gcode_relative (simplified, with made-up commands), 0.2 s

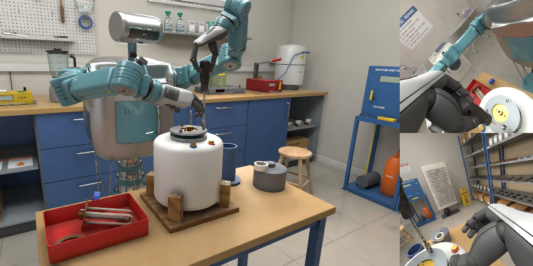R 596 -4 1091, -58 58 -57, 71 71 0, 46, tips 15 16 124, 21 77 126, 4 77 125. L 502 113 1210, 1 2 -100, 27 96 2, 23, tips 13 -27 124, 22 -66 125, 3 -63 125. Base. Camera 1330 -410 1243, -82 51 -26, 52 85 3

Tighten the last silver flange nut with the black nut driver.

T1 G91 G1 X0.0 Y0.0 Z0.0 A0.0 B0.0 C0.0 S45.9
T2 G91 G1 X0.9 Y-1.3 Z-0.1 A0.2 B-0.1 C17.0 S7.7
